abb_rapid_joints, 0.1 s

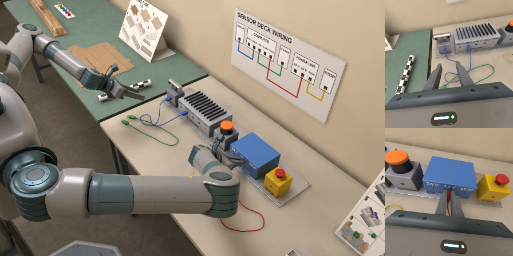R joints 83 35 -117 99 18 -56 -78, 773 -200 63, 78 0 -63, 1 -100 1, 11. L joints 85 65 -108 134 20 -67 -90, 610 318 165, 76 0 -65, 1 -100 0, 45. Torso joints 742. Base. Camera 84 -841 1100, 43 60 -68, 81 -58 -1
T_ROB_R: MoveAbsJ [83.1,34.9,-117.0,98.9,17.6,-55.9,-78.0], vmax, fine, tool0;
T_ROB_R: g_MoveTo 11.2;
T_ROB_L: MoveAbsJ [85.0,64.7,-108.2,133.8,20.1,-67.0,-89.9], vmax, fine, tool0;
T_ROB_L: g_MoveTo 44.9;
Set_torso [742.0];
Set_base [0.0,0.0,0.0];

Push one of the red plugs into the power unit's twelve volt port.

T_ROB_R: MoveAbsJ [82.8,34.2,-116.7,96.8,17.2,-55.2,-77.8], vmax, fine, tool0;
T_ROB_R: g_MoveTo 0.3;
T_ROB_L: MoveAbsJ [85.0,64.6,-108.2,133.6,20.2,-66.9,-89.9], vmax, fine, tool0;
Set_base [0.1,0.0,0.0];
